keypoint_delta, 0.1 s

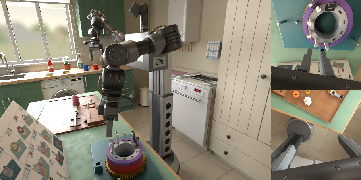R -322 135 1294, 0 100 0, -87 0 50, 110. L -114 330 514, -15 99 -6, 17 -3 -99, 21. Base. Camera 482, -1 31 95, 100 4 0

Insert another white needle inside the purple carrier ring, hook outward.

R499500500500500501500501501 L469498551495499502521502502 B500500500
